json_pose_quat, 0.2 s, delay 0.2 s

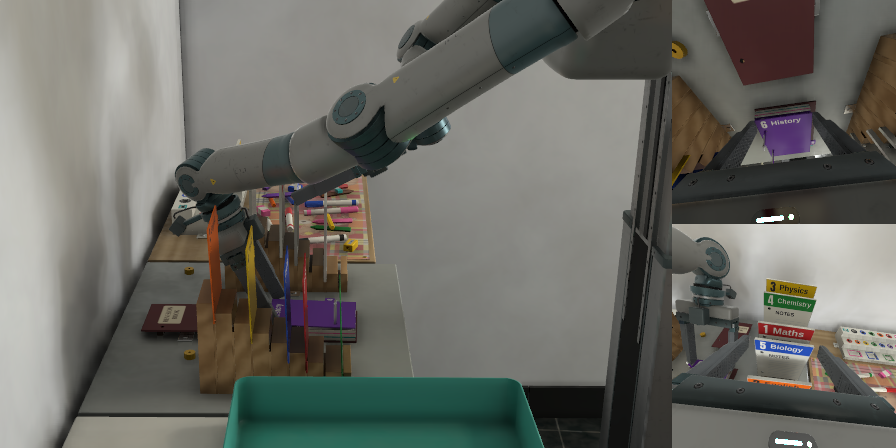R 521 -189 196, 88 0 -47, -1 -100 0, 128. L 562 5 42, -45 2 -90, -4 -100 -1, 104. Base. Camera 477 1567 760, -1 -94 -34, -100 1 1
{"right": {"position": [0.521, -0.189, 0.196], "rotation": [0.000, -0.858, 0.004, -0.513], "gripper": 0.128}, "left": {"position": [0.562, 0.005, 0.042], "rotation": [0.007, -0.973, 0.017, 0.229], "gripper": 0.104}, "base": [0.000, 0.000, 0.000]}

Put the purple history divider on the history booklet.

{"right": {"rotation": [-0.001, -0.859, 0.003, -0.513], "gripper": 0.096}, "left": {"gripper": 0.128}}
